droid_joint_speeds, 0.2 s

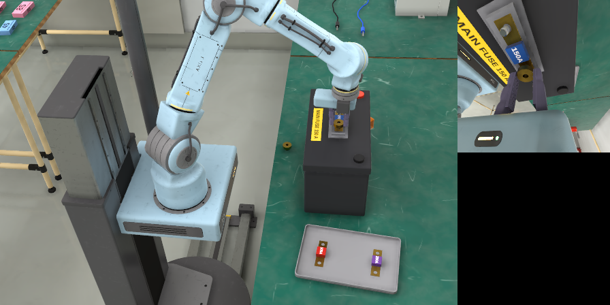R joints -51 26 -48 107 5 67 71, 501 122 231, 0 0 -100, 99 -10 0, 25. Torso joints 504. Base. Camera 491 -1080 1222, -19 72 -67, 98 17 -9

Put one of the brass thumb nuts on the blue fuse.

[-0.39, 0.21, -0.67, 0.07, 0.35, 0.16, 1.70, 1.00, -0.001, 0.000, 0.000, 0.00]
